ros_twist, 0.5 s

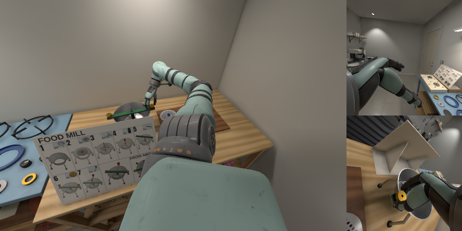R 229 -622 168, 0 1 -100, 44 90 0, 33, tips 13 16 105, 18 62 106, 4 62 105. L 389 249 586, 70 -47 -54, -67 -69 -27, 81, tips 13 10 103, 18 -89 104, 3 -89 105. Base. Head -80 43. Camera 20 -83 631, 11 -72 -69, -98 -17 3

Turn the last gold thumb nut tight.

right_twist: {linear: {x: -0.001, y: 0.000, z: 0.000}, angular: {x: 0.00, y: 0.00, z: -0.04}}
right_gripper: {position: 0.017}
right_thumb: {thumb_x: -0.002, thumb_y: 0.013, thumb_z: 0.000}
right_index: {index_x: 0.000, index_y: -0.022, index_z: 0.001}
right_middle: {middle_x: 0.000, middle_y: -0.017, middle_z: 0.000}
left_twist: {linear: {x: 0.000, y: 0.000, z: 0.000}, angular: {x: 0.00, y: 0.00, z: 0.00}}
left_gripper: {position: 0.081}
left_thumb: {thumb_x: 0.000, thumb_y: 0.000, thumb_z: 0.000}
left_index: {index_x: 0.000, index_y: 0.000, index_z: 0.000}
left_middle: {middle_x: 0.000, middle_y: 0.000, middle_z: 0.000}
cmd_vel: {linear: {x: 0.000, y: 0.000}, angular: {z: 0.000}}
head: {pan: 0.00, tilt: 0.00}
